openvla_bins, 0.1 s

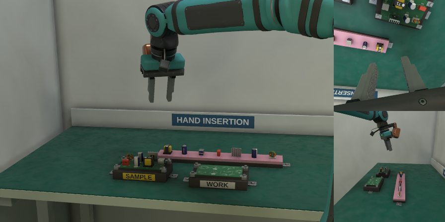R -18 -39 1325, -7 87 50, -96 7 -26, 40. Camera 491, -2 -97 -24

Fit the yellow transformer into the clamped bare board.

130 137 137 135 103 128 93
